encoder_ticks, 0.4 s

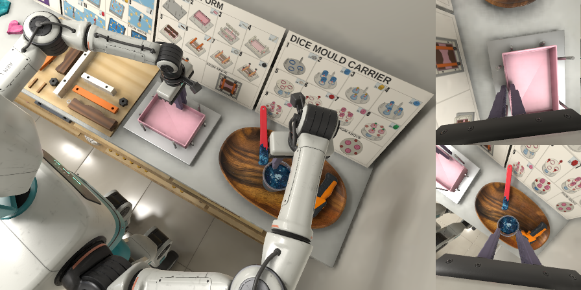R joints 129 47 -126 77 -64 91 -17, 515 -363 212, 0 0 -100, 63 -78 0, 45. L joints 97 11 -106 73 101 -78 -20, 523 37 41, 0 0 -100, -99 -17 0, 13. Torso joints 382. Base. Camera 238 -361 962, 25 21 -94, 64 -77 0
3515,2585,618,2926,1314,3086,1857,45,3150,2173,843,2876,3194,1159,1816,13,382,0,0,2048

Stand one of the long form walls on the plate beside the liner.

3515,2586,618,2926,1314,3085,1857,45,3164,2175,855,2877,3203,1141,1816,19,382,0,0,2048
